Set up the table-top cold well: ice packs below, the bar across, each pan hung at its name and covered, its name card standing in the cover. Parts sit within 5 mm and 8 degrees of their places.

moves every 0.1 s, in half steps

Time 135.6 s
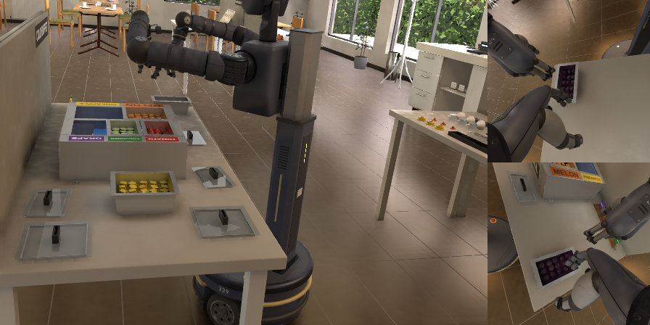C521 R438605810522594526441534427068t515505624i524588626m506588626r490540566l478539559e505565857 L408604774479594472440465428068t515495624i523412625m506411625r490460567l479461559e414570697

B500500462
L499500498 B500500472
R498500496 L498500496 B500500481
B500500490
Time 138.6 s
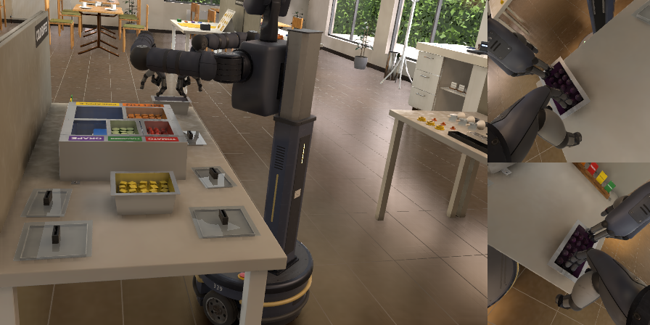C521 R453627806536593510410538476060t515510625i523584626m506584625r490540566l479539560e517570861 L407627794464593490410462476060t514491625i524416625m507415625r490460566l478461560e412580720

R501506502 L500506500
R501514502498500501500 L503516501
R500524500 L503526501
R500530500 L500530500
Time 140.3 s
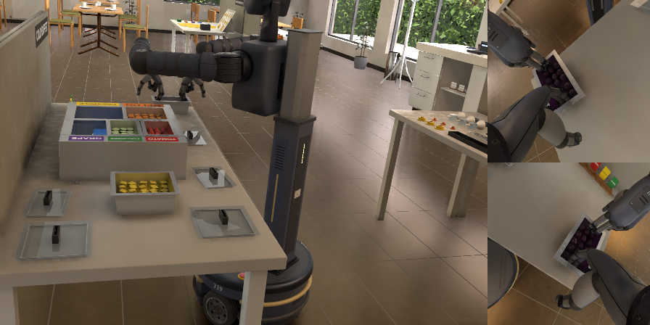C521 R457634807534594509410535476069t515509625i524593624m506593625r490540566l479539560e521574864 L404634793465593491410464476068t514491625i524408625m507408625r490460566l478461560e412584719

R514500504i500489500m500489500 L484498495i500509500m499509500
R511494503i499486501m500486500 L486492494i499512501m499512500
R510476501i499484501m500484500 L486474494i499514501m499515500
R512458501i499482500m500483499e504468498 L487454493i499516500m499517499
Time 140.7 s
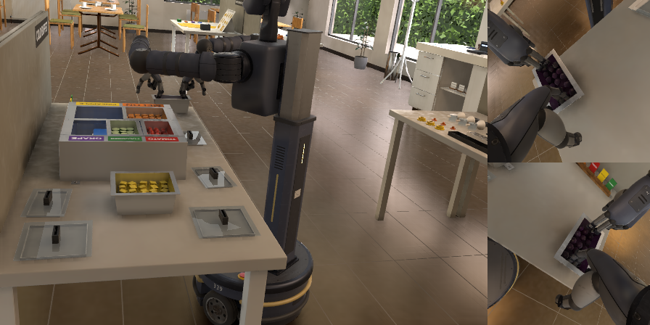C521 R457630807534594509410535476069t515509625i525593625m507593626r490540566l479539560e521573864 L403631793465593491410464477070t514491625i524406625m506406626r490460566l478461560e412583719

R513442502i499481500m499481499e506462499 L488438495i499519500m499519499
R513434502i498480500m499480498 L488430495i499520500m499520498
R513430502i498479500m499479498 L486426494i499521500m500521498e502456499
R513430502i498478499m499478497 L486426494i499522499m500522497
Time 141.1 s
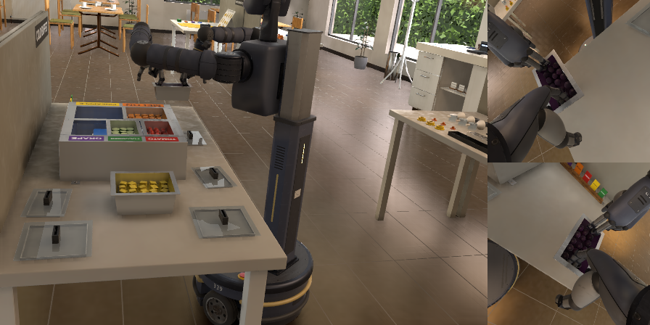C521 R457616807533594509409535476066t515509625i524591625m506591626r490540566l479539560e522565863 L404616793466593491410464477068t514491625i524408625m507408626r490460566l478461560e412576720

R513430502i499477499m500477497 L485426492i499523499m500523497
R515430503i499476499m500477496 L485426492i499524499m499524496
R515430503i498476498m500476496 L482426492i499525499m499525496
R515434503i498475498m499476495 L482430492i498525498m499525495
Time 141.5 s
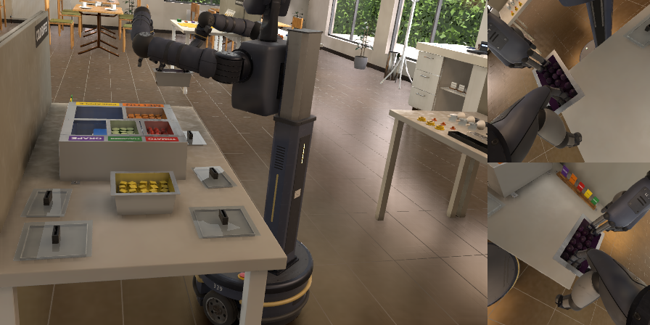C521 R456600807533594508409534476065t515509625i524589625m507589626r490540566l479539560e522558862 L404600793466594491409465477066t514491625i524411625m507411625r490460566l478461560e413569722

R517448502m499475495e505470493 L482444492498498505500i498526498m499526495
R518464504i498474498m499475495e506476494 L479460491i498526498
R518482504i498474497m499475495e505486497 L479480491i498526497m499526495
R518496504i498473497m499474495 L479494491i498527497
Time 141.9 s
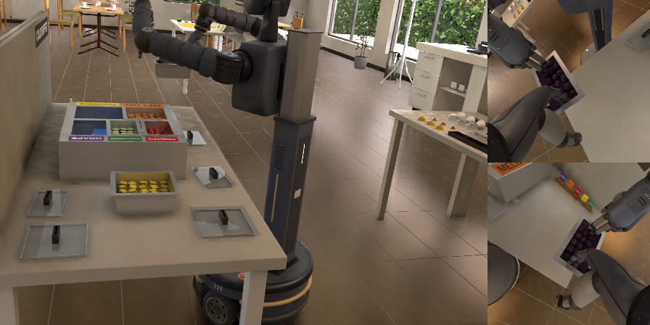C521 R456593807533594508409534476064t515509625i524588625m506588625r490540566l479539560e522554860 L405593794466594492409465477064t514491625i524412625m507412625r490460566l478461560e415564724

Ri498472497m499473495 Li498527497m499527495
Ri498472496m499473494 Li498528497m499527494
Ri498471496m499473494 Lm499527494
Rm500472494 Li498528496m499527494 B500500503
Ri498471496 Li498529496m499528494 B501500508
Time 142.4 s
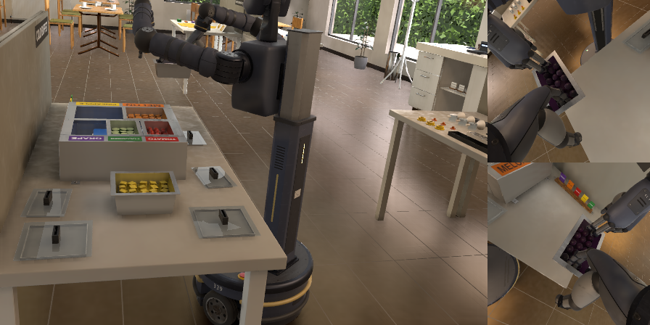C521 R456593807533594508409534476062t515509625i524587625m506587625r490540566l479539560e522554860 L405593794466594491409465477063t514491625i524413625m506413625r490460566l478461560e415564724

Ri498471496m500472494 B502500514
Ri497470496 Li498529496m499528493 B503500519
Ri497470495m499472493 Li498529496m499528493 B503500525
L475502486i498530495 B504500530
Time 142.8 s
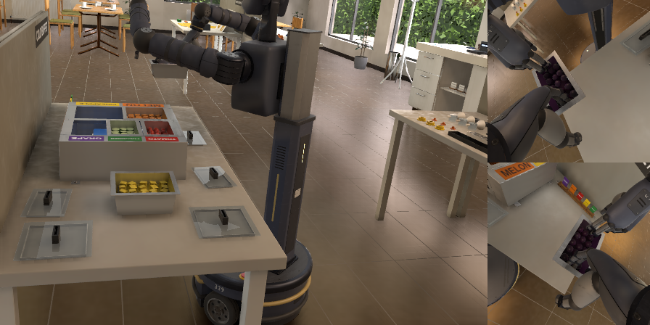C521 R451593803532594510410534471061t515509625i524586625m507586625r490540566l479539560e515554860 L401593787467594490410465472062t515491625i524414625m506414625r490460566l478461560e415564718

R520506503i498470495m499472493 L475502484m499529493 B504500536
B505500540
R519506506i498470495m499472493 Li497530495 B506500545
Li497530495 B507500550
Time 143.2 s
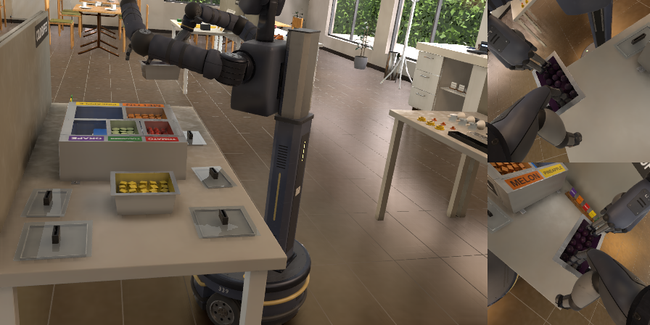C521 R442593793531594514414533461061t515509625i524586625m506586625r490540566l479539560e498554857 L394593771468594486414465462061t515491625i524415625m506415625r490460566l478461560e415564705

Ri498469495 B507500555
Rm499471493 Li498530495 B507500559
B508501563
R521504509505498493500m500472493 L479502477 B509501567
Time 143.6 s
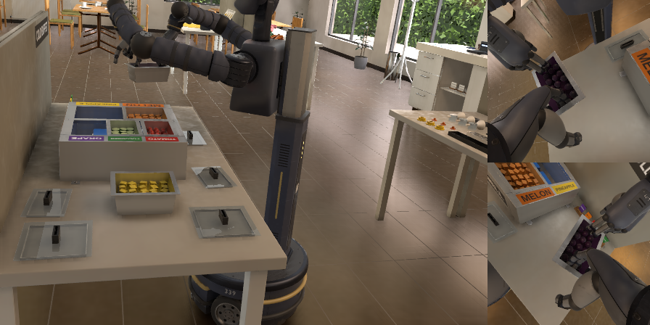C521 R430593777528594519423533446060t515509625i524585625m506585625r490540566l479539560e475554849 L388593747471594481422466448061t515491625i523415625m506415625r490460566l478461560e420564685

R519506510 Lm500529492 B509501570
B509501573
B510501576
B510501578
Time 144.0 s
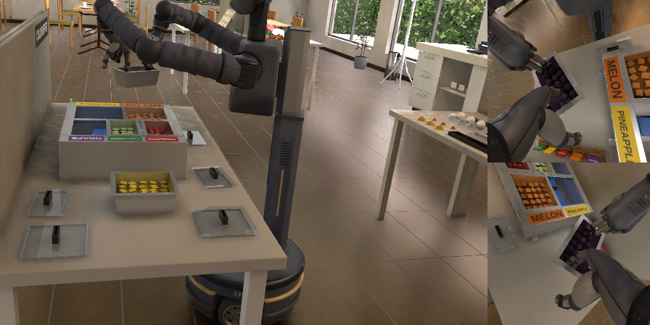C521 R420593754523594525436534430060t515509625i525585625m507585625r490540566l479539560e448554834 L385593716476594475435466432061t515491625i523415625m507415625r490460566l478461560e430564662

Li498530495 B510501580
B510501583
Ri497470495 B511501584
Ri496470494 Li498530495 B511501585
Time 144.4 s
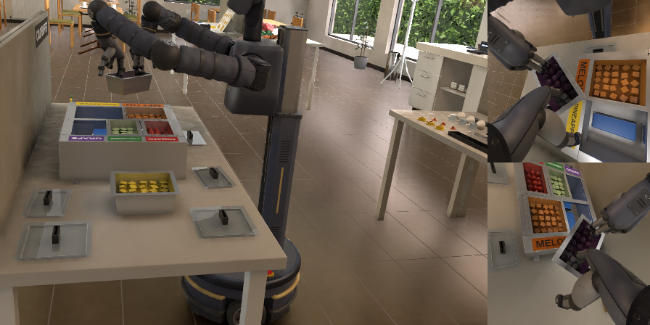C521 R415593726516594530455534417060t515509625i524585625m507585625r490540566l479539560e422554811 L391593680483594470454466418061t515491625i524415625m507415625r490460566l478461560e447564640

B511501586
B511501587
Rm499472493 Lm498528492 B511501587
B511501587
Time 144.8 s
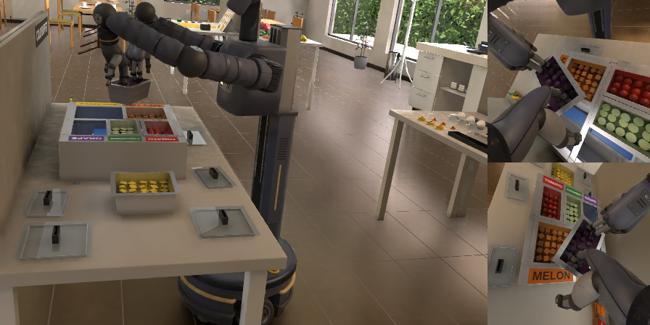C521 R418593697508594533479534408060t515509625i523585625m506585625r490540566l479539560e402554780 L405593646492594467477466409061t515491625i524415625m506415625r490460566l478461560e471564622

B511501586
Ri499470495 L502502470 B511501585
Lm500528493 B511501584
B510501582
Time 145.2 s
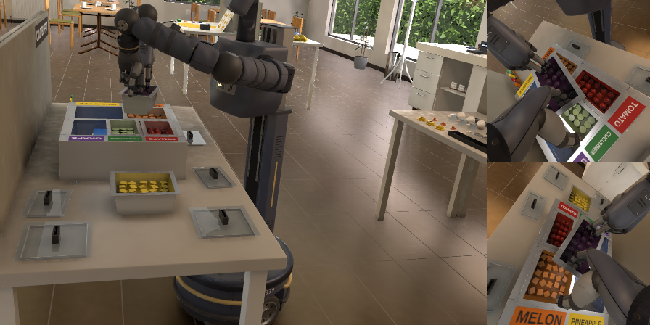C521 R427593669499594534503534406060t515509625i523585625m506585625r490540566l479539560e391554746 L428593617500594466500466406061t515491625i523415625m506415625r490460566l478461560e498564610

B510501580
B510501577
B510501575
B509501572
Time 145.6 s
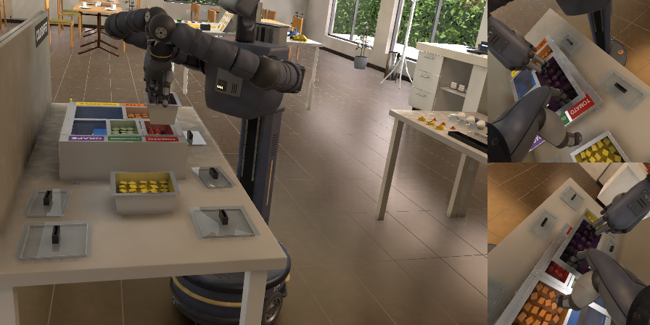C521 R442593647491594532525534409060t515509625i523585625m506585625r490540566l479539560e389554713 L455593596508594467522466409061t515491625i524415625m506415625r490460566l478461560e524564606

B508501569
L514502475 B508501565
L514502476 B508501561
B507501556
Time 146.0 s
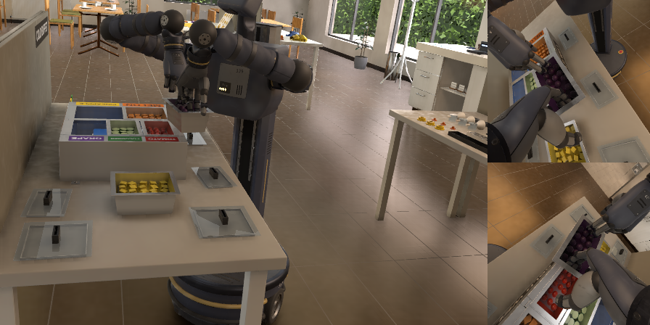C521 R458593631485594530542534416060t515509625i523585625m506585625r490540566l479539560e393553686 L481593584515594469540466415061t515491625i524415625m506415625r490460566l478461560e547564607

R489506522i498470494 B507501552
B506501548
L518502479 B505501543
B504501538
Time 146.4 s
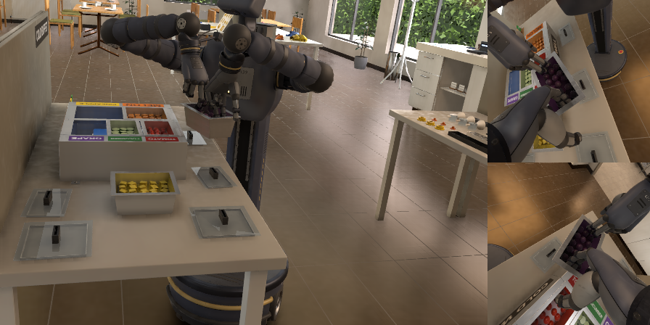C521 R472593622481594528554534423060t515509625i524584625m506584625r490540566l479539560e399554667 L501593579519594472552466422061t515491625i524415625m506415625r490460566l478461560e563564611

B504501533
Rm500473493 B504501528
R484506520 B503501522
R484506520507500505500 Lm500527494 B502501517
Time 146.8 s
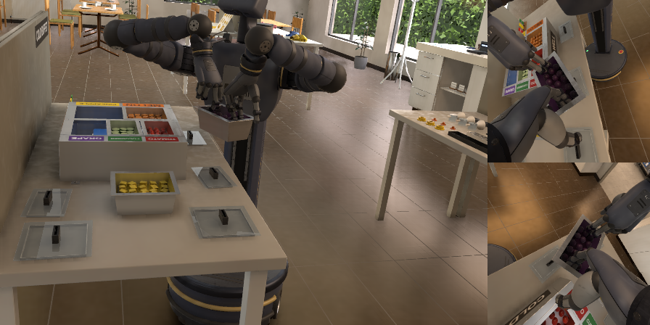C521 R480593617479594526560534428060t515509625i524584625m507584625r490540566l479539560e404554655 L513593577521594473559466427061t515491625i524415625m506415625r490460566l478461560e572564614

Ri498470495 L519502481 B501501512
R484506520
B501501498
Lm498528493 B505501487
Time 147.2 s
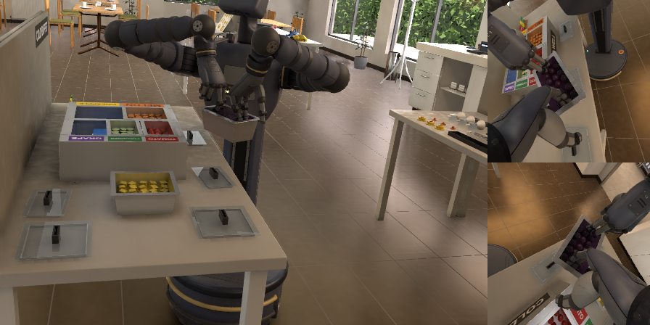C521 R482593616478594526561534429060t515509625i524585625m507584625r490540566l479539560e406554653 L516593577522594474560466428061t515491625i524415625m507415625r490460566l478461560e574564615

B509500473
R482508517 L518506479 B514500458
B518500446
R481506519 B521499435
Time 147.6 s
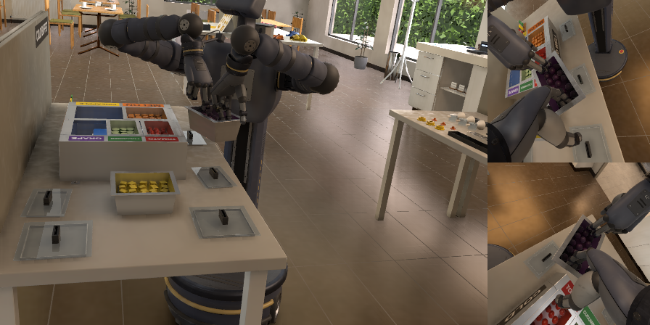C521 R471593614481594528554534423060t515509625i524585625m507584625r490540566l479539560e398554658 L500593572519594471553466422061t515491625i524415625m506415625r490460566l478461560e562564604

R484506520507500505500 L518502479 B524499425
L515502478 B526498420
B527498416
B527498415
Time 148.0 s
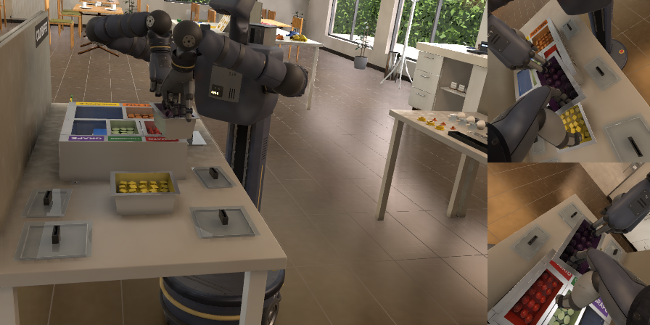C521 R446593615487594532536534413060t515509625i524585625m507584625r490540566l479539560e384554673 L465593567513594468535466413061t515491625i524415625m506415625r490460566l478461560e532564586

B526498418
Ri497470494 B525498422
B523498430
Rm498474493 B520498441
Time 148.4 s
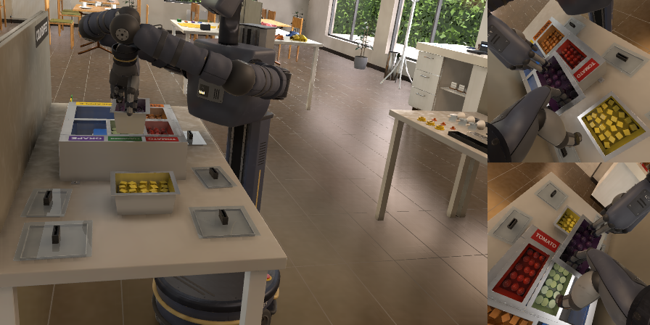C521 R421593621495594533517534407060t515509625i524585625m507584625r490540566l479539560e373554692 L430593570506594466516466407061t515491625i524415625m506415625r490460566l478461560e499564574

L514502472 B516499452
B511499466
R503504523 B507499480
L513502470
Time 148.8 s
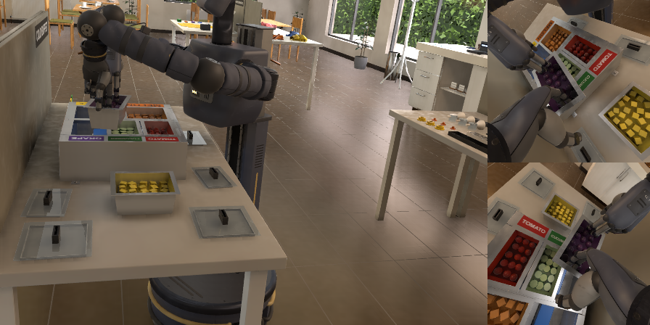C521 R409593627498594534507534406060t515509625i523584625m505584625r490540566l479539560e369554702 L412593575502594466505466406061t515491625i524415625m506415625r490460566l478461560e482564571

R502506521 L514502467
Le513494495
R501506522i498471495m501474494
hold
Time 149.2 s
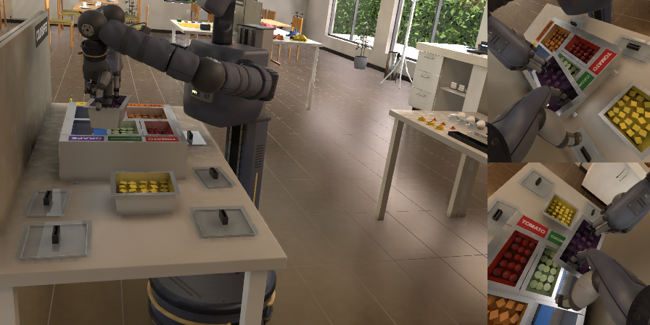C521 R410593626498594534507534406060t515509625i523584625m506584625r490540566l479539560e369554701 L413593574502594466506466406061t515491625i524415625m506415625r490460566l478461560e483564571

hold
hold
hold
R483498523504496500500 L495496498496494500500 B500500500
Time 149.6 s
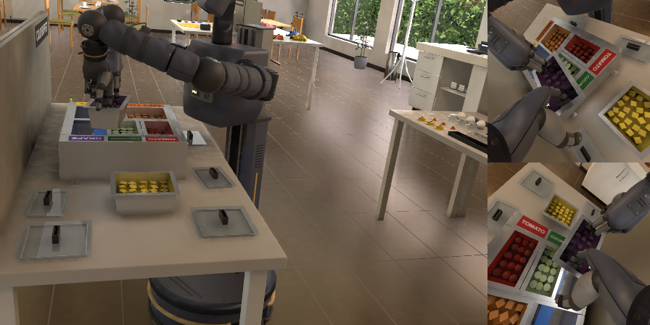C521 R409592626498594534507534406060t515509625i524584625m507584625r490540566l479539560e369554701 L413593574502594466506466406061t515491625i524416625m506416625r490460566l478461560e483564571

R463496545507492501500 L482494501493490499500i498529496
R438496565510488501500 L466494509492486498500
R419498578510486501500m499477494 L456494519490482499500
R410500578507484501500i498473495 L452498526491480500500i498526496m500525493
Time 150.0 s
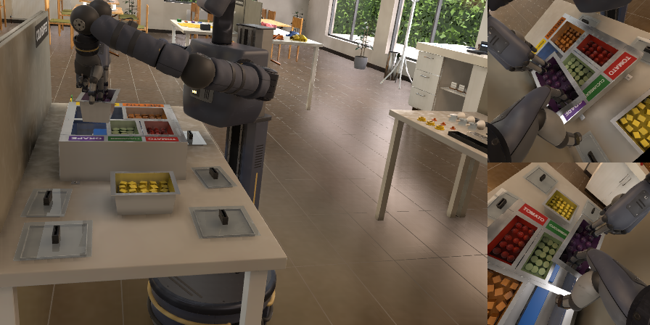C521 R396590635495594533515533407059t515509625i524583625m507583625r490540566l479539560e366556710 L404591584505594466513465407059t515491625i524417626m506417625r490460566l478461560e476562575

R413508574508484502500m499476494e484520577 L455504526493480499500i498526495m500524493e463488529
R426524560510486501500m499477494 L460520524493482499500i498525495
R442536545510490501500 L469534519493484499500
R464540531508494502500 L485540501m499522494
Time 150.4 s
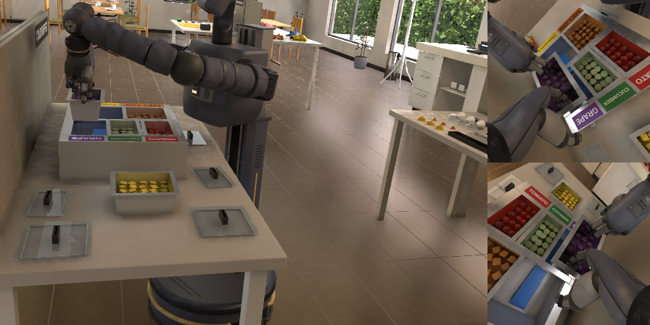C521 R383595643492594533523534409056t515509625i524580625m506580625r490540566l479539560e364561721 L395595594508594466522465409056t515491625i524420625m507420624r490460566l478461560e468562582

R484534520i498476496m500480495 L499534485i498522496m499520494
R495522516i498478496 L508520477i498520497m499519495
R496512518m500483496 L510510476m499518495
Ri498480497m499484496 L508506477i499519497m499517496
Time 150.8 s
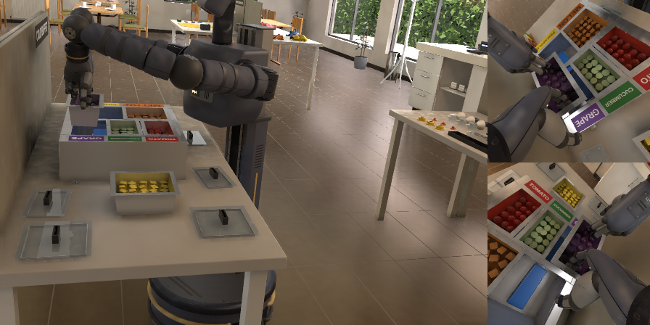C521 R382598643491594534524535409055t515509625i524580625m506580625r490540566l479539560e363564723 L395599595508594466523465409056t515491625i523420625m506420624r490460566l478461560e468565581

Li499518497m500516496
Ri498481497m499485497 Li499517497
R495504516i498481497m500486497 Li499517498m500515497
Ri499482498 Li499516498m500515497
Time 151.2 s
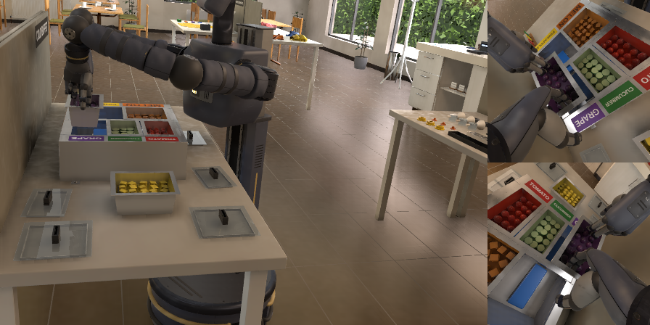C521 R382599643491594534524535409056t515509625i523581625m506581625r490540566l479539560e363564723 L395599594508594466523465409057t515491625i524419625m506419625r490460566l478461560e468565581

Ri499483498m500487497 Lm500514497
Li498516498
Ri499483498m500487498 Lm499513497
R496504514504500500500 L508502477i499515498
R499506512505500497500i499484498m501488498 L510504476495498496500
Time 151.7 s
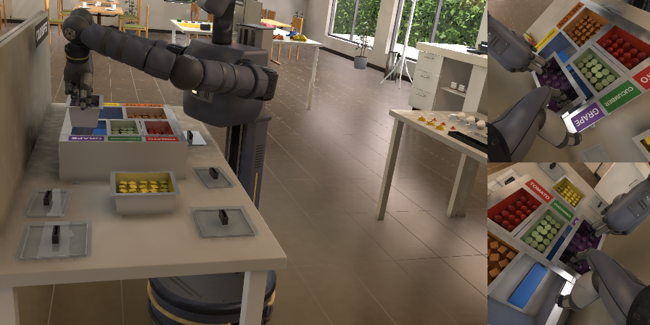C521 R382599643491594534524535409058t515509625i523582626m506582625r490540566l479539560e363564723 L395599594508594466523465409059t515491625i523417625m506418625r490460566l478461560e468565581

R501510511 L513510477494498494500m500513498
R501514511505500497500 L513514477494496494500i499515499
R501526511i499484498m500488498 L511524478m500513498
R499540512 L508538482
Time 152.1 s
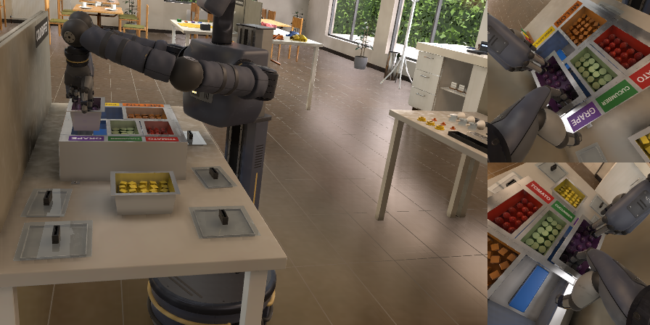C521 R383602642494594534525535410059t515509625i524583626m507583625r490540566l479539560e363566722 L396602593511593465522463410060t515491625i524416625m507416625r490460566l478461560e468567580

R498554513 L507552483
R496562514m500488498e496520514 L506558481e514524488
R496560514 L506556481m499513498e508520489
R496554514i498484498m499488498 L507550483
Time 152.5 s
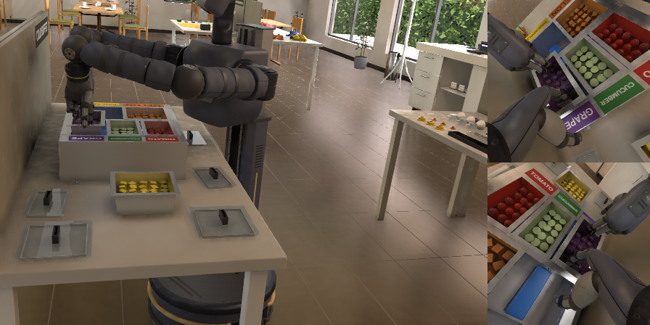C521 R383613642494594534525535410059t515509625i524584626m507584625r490540566l479539560e362570724 L396613593511593465522463410060t515491625i524416626m506416625r490460566l478461560e469572579

R496542514 L507540483m499513497
R496532514m500489498 L507528483
R496522514i499484498 L505518484
R498516513 L507512483
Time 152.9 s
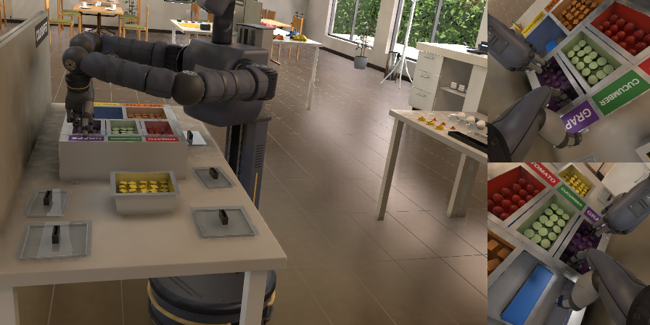C521 R383619642494594534525534410059t515509625i523583625m506584625r490540566l479539560e362573724 L396619593511593465522463410060t515491625i524416625m506416625r490460566l478461560e470575578

Rm500489498 L507508483i499515498
R496510514i499485498 Lm500512498
Rm500490499
Ri500486499m500491499 Li499513499m500511499
Ri500487499 Lm500510499
R497508511504500500500t500496500i500492500m500496500 L503506485t500504500i499508500m500506500
R497506506m500497500 L503504489497500499500i499507500m500505500
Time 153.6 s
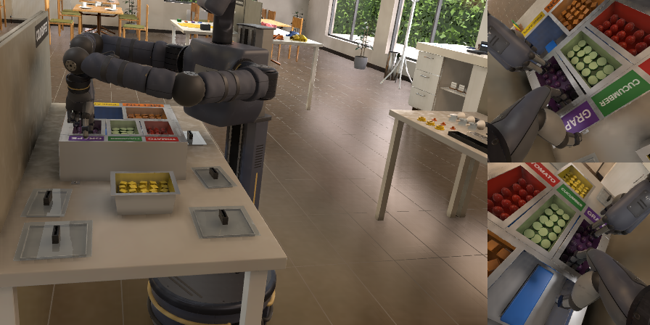C521 R384620642494594533525534409059t515509625i524583625m506583625r490540566l479539560e362573725 L397620593511593465522464410060t515492625i523417625m506417625r490460566l478461560e470576578

R497504504503500501500i499494500m500498500 L502502495i499506501m500504500
R499502498501500502500m500499501 L498500501500500500500i499506501m500503500
R501502493i499496501m500500501 L498500508i500504501m500502500
R503500489i499497501m500501501 L497500511i500502500m501500500
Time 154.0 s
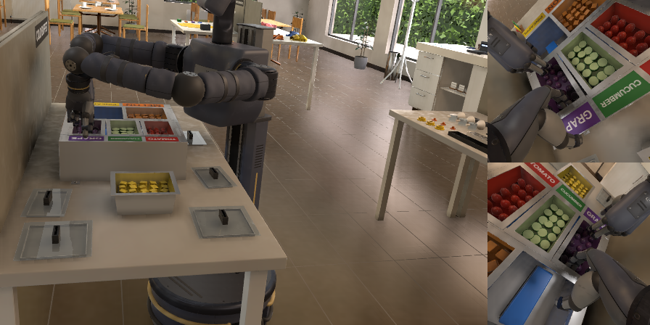C521 R384620641493594533525534409061t515506625i523581625m506582625r490540566l479539560e362573724 L396619594511593466522464409061t514495625i523419626m506418625r490460566l478461560e470576578

R503486489i499500501m500503500 L497486511i500499500m500496501
R502466495i500504500m500505500 L499466507i500494500m500494501
R513446486i501507500m500504500 L511446492i501493499m500495500
R532434467i501507499m500503500 L530434470i501494499e528462485
